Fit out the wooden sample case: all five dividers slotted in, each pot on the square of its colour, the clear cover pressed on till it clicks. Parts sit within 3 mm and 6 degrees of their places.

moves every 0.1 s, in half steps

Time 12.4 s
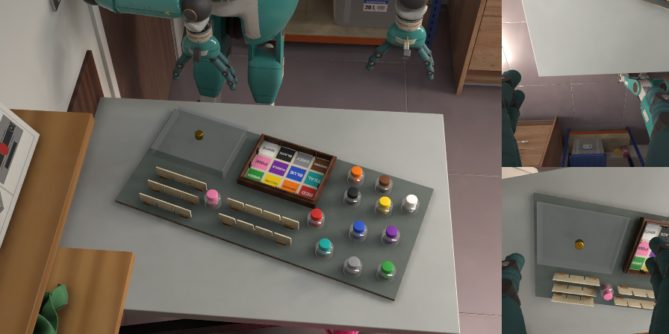C552 R463840585500600500598500481126t500425646i512574647m488574647e397794620 L583834585500600500402500519126t500575645i512426647m488426647e609774655

hold
E500509
E499530
E499552
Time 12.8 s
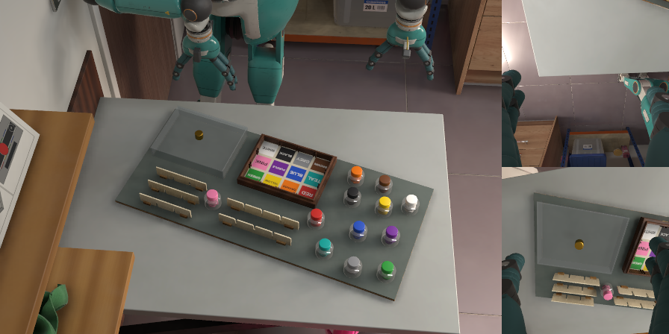C552 R463840585500600500598500481126t500425646i512574647m488574647e397794620 L583834585500600500402500519126t500575645i512426647m488426647e609774655

E498558
E499544
hold
hold
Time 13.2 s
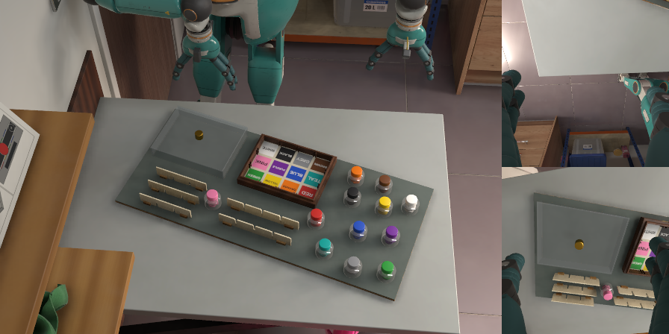C552 R463840585500600500598500481126t500425646i512574647m488574647e397794620 L583834585500600500402500519126t500575645i512426647m488426647e609774655

hold
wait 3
R500502500 L500502500
R500516500502500500500e499528492 L500514498502500500500e496500494
R500538500504500498500e498564478 L500536498504500498500e487488491
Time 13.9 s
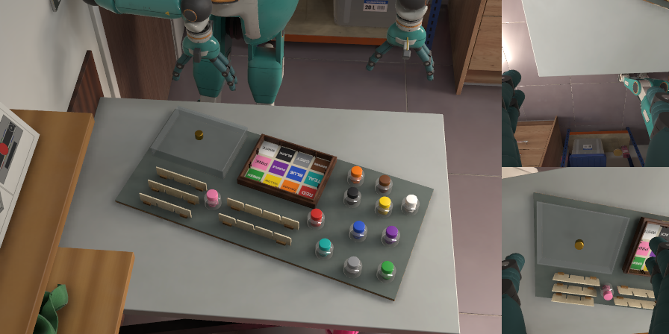C552 R463841585500600501598500482126t500425646i512574647m488574647e397796620 L583835585500600500402500519126t500575645i512426647m488426647e609774654

R500558500506500498500e494588467 L500552498504500498500e473470490
R500554498e494588467 L498552498502500500500e462460493
R500544498e496578472 L500542500e460466497
R500534500e498566474 L502536502e462480499
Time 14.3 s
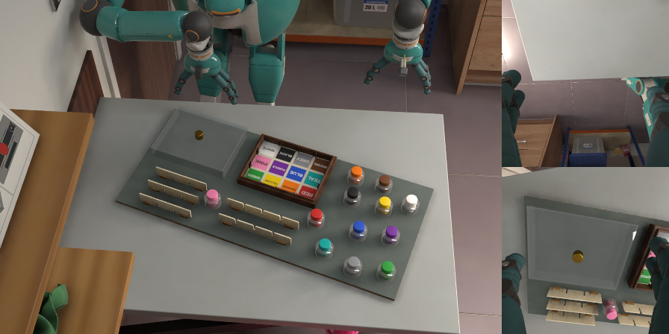C552 R463854585501600504598499482126t500425646i512574647m488574647e396815613 L583847584501600503402500519126t500575645i512426647m488426647e602769652

R500530502496500502500e500560476 L502530502496500500500e466492501
R500528500e502556478 L500530500e471504506
R500520500e503552480 L500524500498500502500e475512508
R500508500498500502500e507540482 L500510500498500502500e481514511
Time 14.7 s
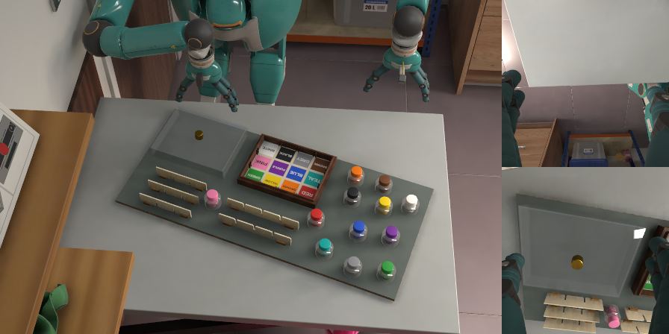C552 R463860585501600502598500482126t500425646i512574647m488574647e396828608 L583854585500600501402500519126t500575645i512426647m488426647e596769652

R502496500496500502500 L500498502e493506512
L500496502498500500500
hold
hold
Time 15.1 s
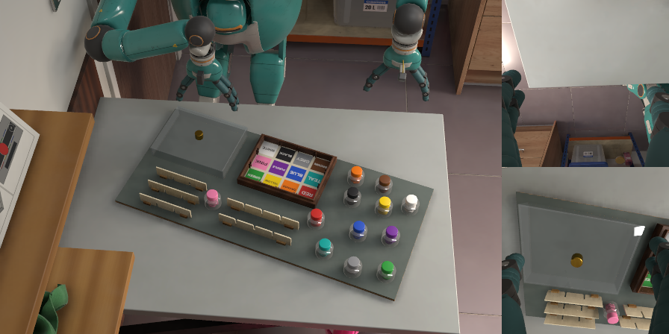C552 R463859585500600500598500482126t500425646i512574647m488574647e397830607 L583853585500600499402500519126t500575645i512426647m488426647e595770654

hold
B500501499
B501504498
B503508495
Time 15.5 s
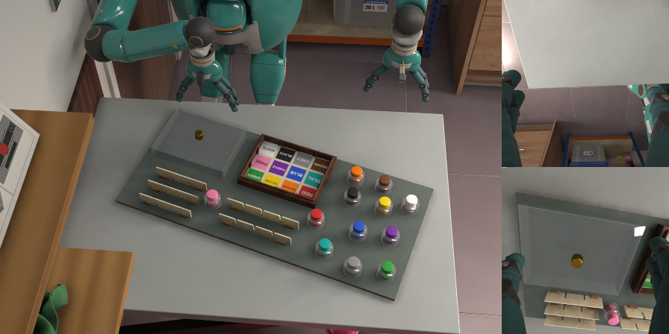C552 R463860585500600500598500481126t500425646i512574647m488574647e397830607 L583853584500600500402500519126t500575645i512426647m488426647e595770653

B505513491
B507518488
B508522486
B509526484
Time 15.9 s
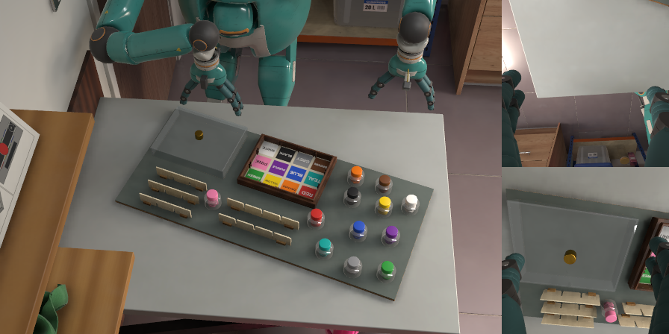C552 R466860581500600500598500478126t500425646i512574647m488574647e401830606 L586853577500600500403500523126t500575645i512426647m488426647e600770645

B511529482
B512532480
B513534478
B513535477
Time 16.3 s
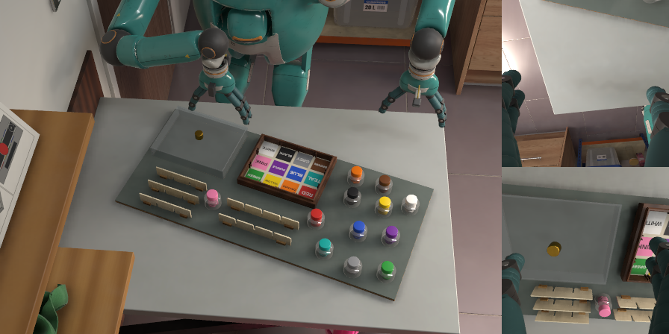C552 R472860574500600500596500472126t500425646i512574647m488574647e408830603 L591854563500600500404500528126t500575645i512426647m488426647e610770630

B514536476
B514537476
B514536477
B513535477
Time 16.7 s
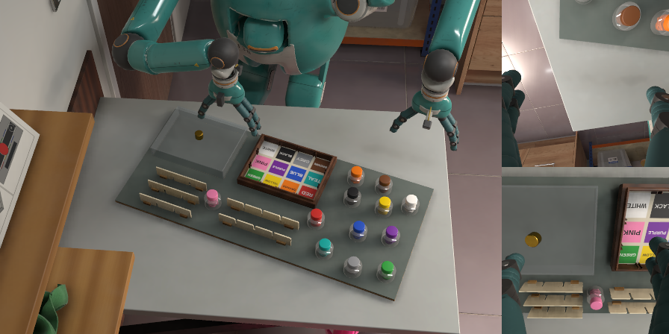C552 R478860566500600500594500465126t500425646i512574647m488574647e416830599 L596854545500600500406500535126t500575645i512426647m488426647e619770612

B513535478
B512533479
B511530481
B510527482
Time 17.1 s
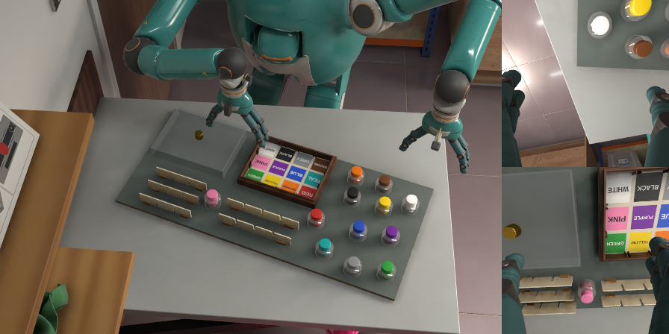C552 R483860558500600500591500459126t500425646i512574647m488574647e423830595 L600854530500600500409500541126t500575645i512426647m488426647e627770594

B509523485
B507519487
B506515490
B504511493
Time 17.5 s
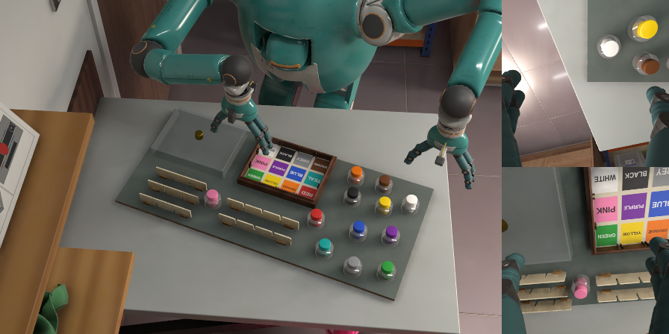C552 R485860553500600500590500456126t500425646i512574647m488574647e427830592 L601854520500600500411500545126t500575645i512426647m488426647e631770583

B502506496
hold
hold
hold
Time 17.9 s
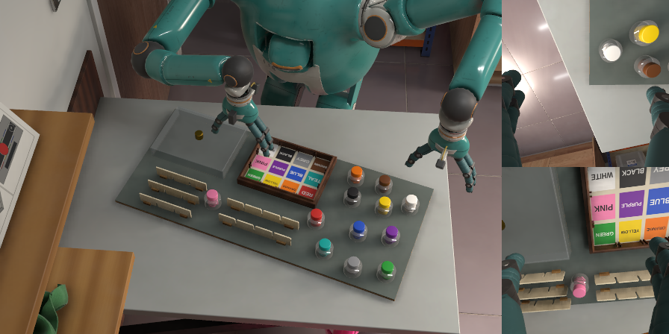C552 R485860552500600500589500455126t500425646i512574647m488574647e428830592 L601854519500600500411500546126t500575645i512426647m488426647e631770581

hold
hold
E502494
E510474
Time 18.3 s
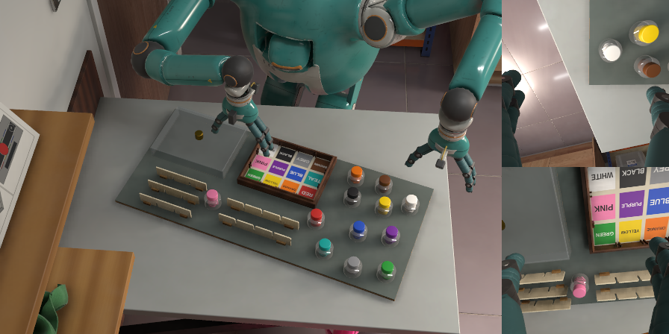C552 R485860552500600500589500455126t500425646i512574647m488574647e428830592 L601854519500600500411500546126t500575645i512426647m488426647e631770582

E522445
E531422
E533418
E525437
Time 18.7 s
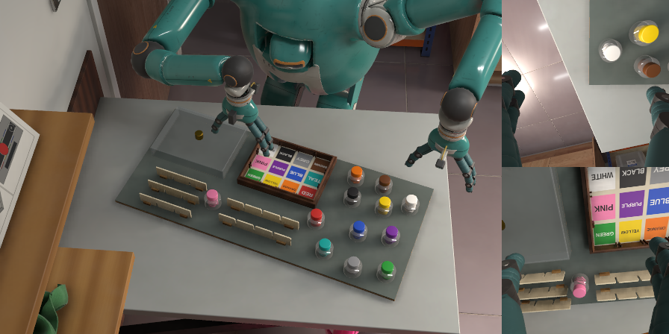C552 R485860552500600500589500455126t500425646i512574647m488574647e428830592 L601854519500600500411500546126t500575645i512426647m488426647e631770582

hold
hold
hold
hold
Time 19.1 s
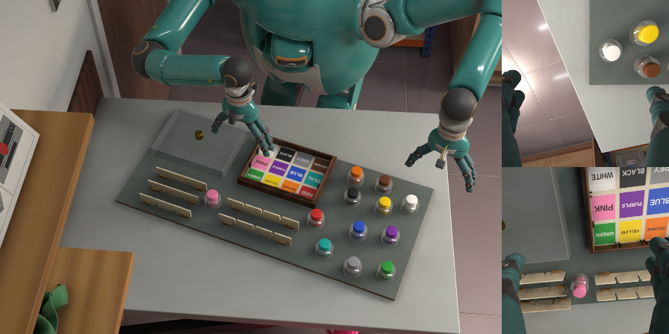C552 R485860552500600500589500455126t500425646i512574647m488574647e428830592 L601854519500600500411500546126t500575645i512426647m488426647e631770582

hold
hold
R498500500500502500500t500501500i500499500m500499500 L496500500500502500500t500499500i500501500m500501500
R492498498500516500500t500509500i500491500m500491500e490488504 L474504499500510500500t500491500i500509500m500509500
R486498497498530500500t500512500i500488500m500488500e480476507 L450508498500520500500t500488500i500512500m500512500
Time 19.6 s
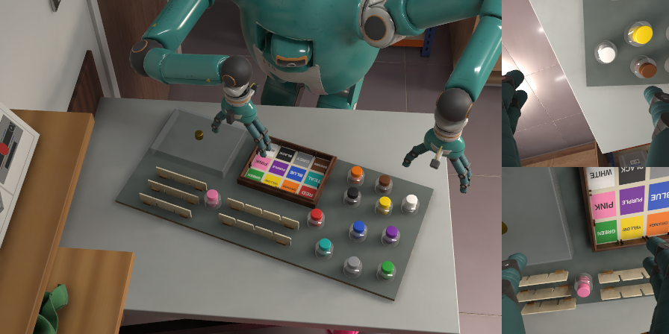C552 R484859552500600500585500448121t500430646i512568647m488568647e427829592 L597854518500600500414500550121t500570646i512432647m488432647e631771580

R484498497498534498500t500511500i500489500m500489500e476470509 L430512497498528500500t500489500i500511500m500511500
R484500499498534498500t500508499i500490499m500490499e476472511 L420514496498532500500t500492500i500511500m500511500
R486498499498530500500t500507500i500489500m500489500e480472511 L426510496498530500500t500493500i500511500m500511500
R488500497500528500500t500506500i500489500m500489500e486476509 L434510497500526500500t500494500i500511500m500511500
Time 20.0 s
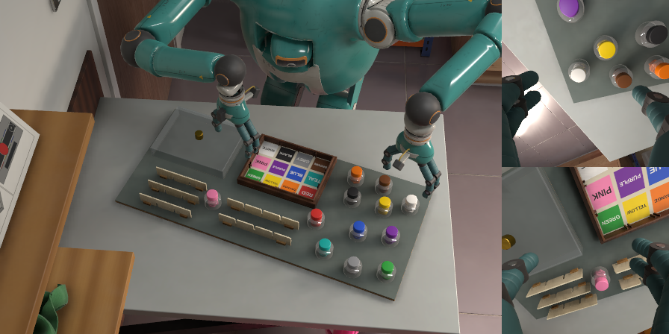C552 R481859551500600498570499429096t500442646i512554647m488554647e423823594 L581857518500600498427501569096t500558646i512446647m488446647e633780570

R490498496500526498500t500506500i500488500m500488500e486478509 L440510499500524500500t500494500i500511500m500511500
R490498498498522498500t500507500i500489500m500489500e488480507 L448510498498520500500t500494500i500511500m500511500
R490500498498520500500t500508500i500489500m500489500e488482507 L452508496498518500500t500493500i500511500m500511500
R490498498500518500500t500508500i500488500m500488500e490482506 L452506498500518500500t500492500i500511500m500511500
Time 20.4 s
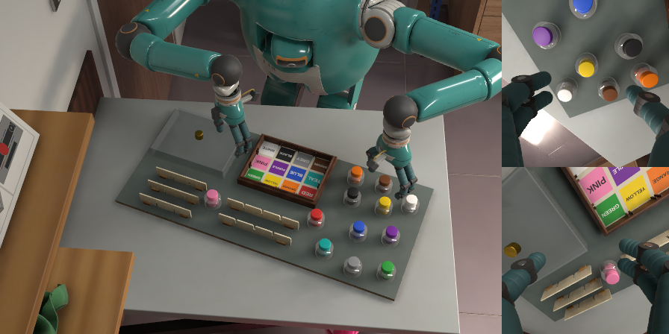C552 R479859551500600498557498418074t500450646i512541647m488541647e420818596 L570858517500600498439502579076t500551646i512458647m488458647e635807557

R488498499500522500500t500509500i500488500m500488500e488480509 L442508499500522500500t500491500i500512500m500512500
R486498499498530500500t500509500i500488500m500488500e488474511 L426512497498530500500t500491500i500512500m500512500e445560443
R484498497498534498500t500509500i500488500m500488500e486474511 L416514498498534498500t500491500i500512500m500512500e437536445
R484498497498536498500t500511500i500494500m500494500 L412512498498536498500t500491500i500506500m500506500e431514447
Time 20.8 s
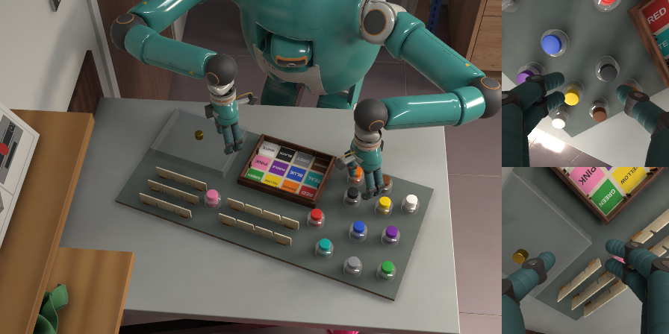C552 R476859550500600497537497407050t500460646i512527647m488527647e417813598 L554861517500600497458503591051t500540646i512472647m488472647e624820545

R482500499498536500500t500512500i500494500m500494500 L414514498498534500500t500489500i500506500m500506500e432516453
R484498497498536500500t500512500 L414512496498534500500t500488500i500504500m500504500e430510457
R484500497498536498500t500503499i500496499m500496499 L414514498500536500500i500501500m500501500e428510461
R484496497498534498500t500511497i500490497m500490497 L414510498498536500500t500492498i500508498m500508498e430500467
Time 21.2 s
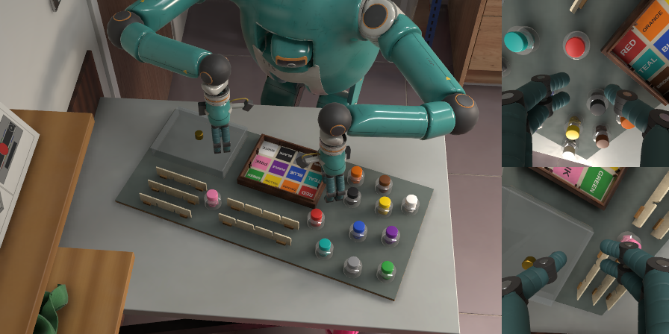C552 R472858549500600495510495401035t500471645i512523646m488523646e415812600 L535864516500600496483504599035t500528646i512476647m488476647e608822535

R484498499498534500500t500503499i500498499m500498499 L416514498498534500500t500496500i500501500m500501500e429504471
R484498497498536500500t500511498i500494499m500494499 L414514496498534500500t500493498i500505499m500505499
R484498497498536500500t500500501i500505501m500505501 L414514496498534500500t500499500i500498500m500498500
R482498497498536498500i500504501m500504501 L416514498498534500500i500498500m500498500
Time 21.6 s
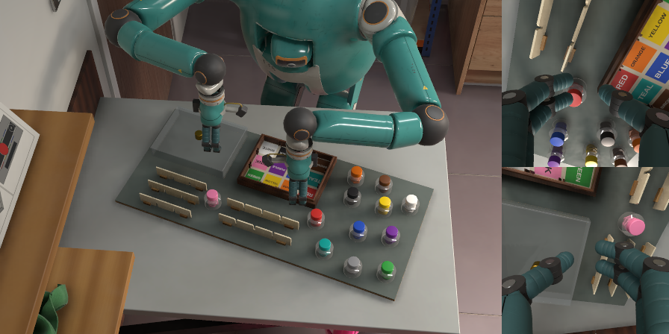C552 R469858549498600494487494401022t500479644i512518645m488518645e414812601 L519866515499600495506505600026t500523645i512479646m488479646e591824529

R482498497498536498500 L416520498498536500500
R484498497498536500500 L418526498498536500500
R488498499498530500500 L430534497498532500500
L454540498498526502500
